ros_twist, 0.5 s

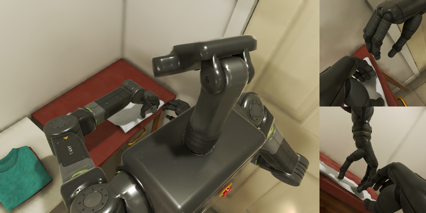R 307 -295 825, 78 15 -61, 60 11 79, 26, tips 15 26 124, 21 67 126, 4 67 125, -13 68 122, -28 70 109. L 365 -242 808, 0 0 -100, -10 100 0, 50, tips 15 -14 124, 21 -79 125, 4 -79 125, -13 -80 121, -28 -82 109. Base. Camera -116 290 1699, 41 -51 -76, -66 -74 14

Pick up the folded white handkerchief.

right_twist: {linear: {x: 0.000, y: 0.000, z: 0.000}, angular: {x: 0.00, y: 0.00, z: 0.00}}
right_gripper: {position: 0.027}
right_thumb: {thumb_x: 0.000, thumb_y: 0.000, thumb_z: 0.000}
right_index: {index_x: 0.000, index_y: 0.000, index_z: 0.000}
right_middle: {middle_x: 0.000, middle_y: 0.000, middle_z: 0.000}
right_ring: {ring_x: 0.000, ring_y: 0.000, ring_z: 0.000}
right_little: {little_x: 0.000, little_y: 0.000, little_z: 0.000}
left_twist: {linear: {x: 0.087, y: 0.029, z: 0.030}, angular: {x: 0.00, y: 0.00, z: 0.00}}
left_gripper: {position: 0.050}
left_thumb: {thumb_x: 0.000, thumb_y: 0.000, thumb_z: 0.000}
left_index: {index_x: 0.000, index_y: 0.000, index_z: 0.000}
left_middle: {middle_x: 0.000, middle_y: 0.000, middle_z: 0.000}
left_ring: {ring_x: 0.000, ring_y: 0.000, ring_z: 0.000}
left_little: {little_x: 0.000, little_y: 0.000, little_z: 0.000}
cmd_vel: {linear: {x: 0.000, y: 0.000}, angular: {z: 0.000}}
